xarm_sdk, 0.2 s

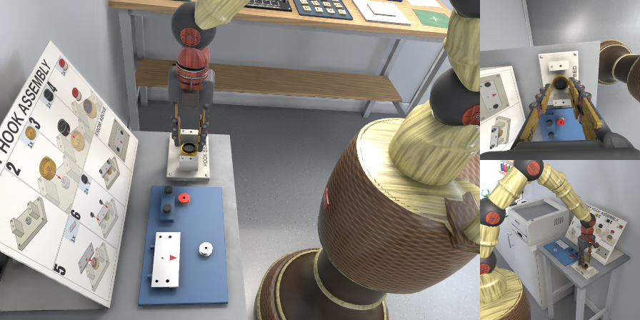R 579 13 69, 0 0 -100, -99 -14 0, 39. Camera 478 633 658, -3 -70 -71, -99 -9 13
arm.set_servo_cartesian([578.7, 13.1, 68.9, 179.9, 0.1, -81.7])
arm.set_gripper_position(254)

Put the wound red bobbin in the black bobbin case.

arm.set_servo_cartesian([573.9, 34.2, 89.4, 179.8, 0.0, -94.2])
arm.set_gripper_position(235)
